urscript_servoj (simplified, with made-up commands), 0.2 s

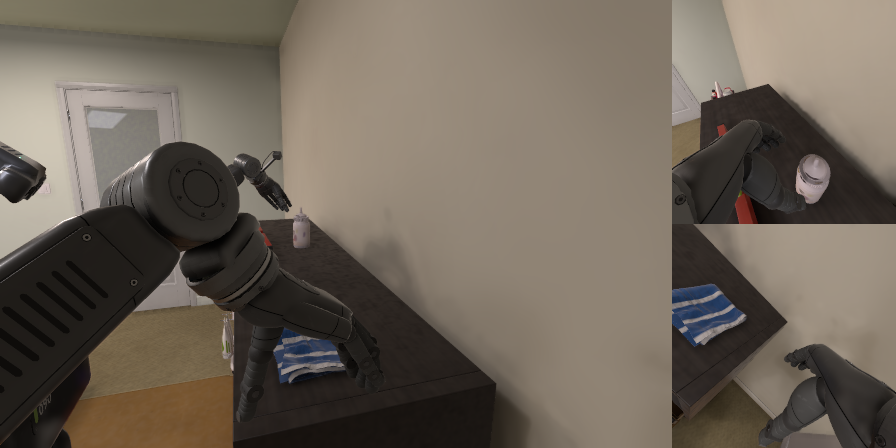R joints 136 67 -96 111 -82 86 -145, 410 -289 117, 0 0 -100, 98 18 0, 96, tips 15 -12 123, 21 106 124, 4 106 125, -12 107 121, -28 103 103. L joints 115 59 -74 44 55 -78 65, 563 670 154, 53 -13 -84, -24 -97 0, 81, tips 15 1 125, 21 -95 126, 4 -95 125, -12 -96 121, -27 -94 107. Torso joints 313. Camera 345 -585 346, 30 93 -20, 95 -31 0
right: servoj([2.3730, 1.1757, -1.6775, 1.9382, -1.4362, 1.4941, -2.5257])
right: rq_move(0)
right: set_thumb([0.015, -0.012, 0.123])
right: set_index([0.021, 0.106, 0.124])
right: set_middle([0.004, 0.106, 0.125])
right: set_ring([-0.012, 0.107, 0.121])
right: set_little([-0.028, 0.103, 0.103])
left: servoj([1.9989, 1.0308, -1.2840, 0.7678, 0.9563, -1.3556, 1.1348])
left: rq_move(39)
left: set_thumb([0.015, 0.001, 0.125])
left: set_index([0.021, -0.095, 0.126])
left: set_middle([0.004, -0.095, 0.125])
left: set_ring([-0.012, -0.096, 0.121])
left: set_little([-0.027, -0.094, 0.107])
set_torso([0.313])

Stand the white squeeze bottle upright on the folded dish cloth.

right: set_thumb([0.016, -0.012, 0.122])
right: set_index([0.021, 0.105, 0.124])
right: set_middle([0.004, 0.107, 0.125])
right: set_little([-0.028, 0.105, 0.102])
left: servoj([1.9170, 1.0352, -1.2787, 0.8038, 0.9617, -1.3066, 1.1954])
left: rq_move(38)
left: set_index([0.021, -0.096, 0.126])
left: set_middle([0.004, -0.096, 0.125])
